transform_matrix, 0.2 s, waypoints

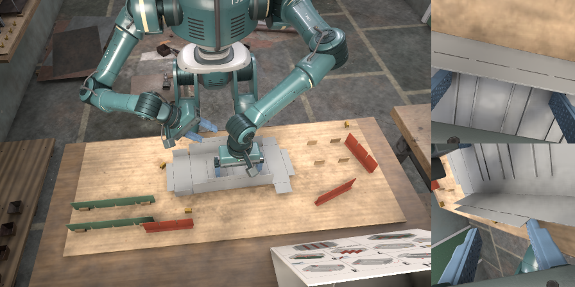R 394 -59 115, -3 73 -69, 4 -69 -73, 51. L 502 25 47, 1 0 -100, 3 -100 0, 110. Base. Camera 979 -67 833, -60 3 -80, 9 100 -2
right matrix: 0.999 0.037 -0.029 0.394 0.046 -0.687 0.726 -0.059 0.007 -0.726 -0.688 0.115; gripper: 0.051
left matrix: 0.999 0.033 0.010 0.502 0.033 -0.999 -0.001 0.025 0.010 0.001 -1.000 0.047; gripper: 0.110
base: 0.000 0.000 0.000

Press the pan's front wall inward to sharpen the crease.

right matrix: 0.999 0.028 -0.029 0.416 0.040 -0.705 0.708 -0.058 -0.001 -0.709 -0.706 0.120
left matrix: 0.999 0.033 0.000 0.500 0.033 -0.999 -0.013 0.028 0.000 0.013 -1.000 0.025
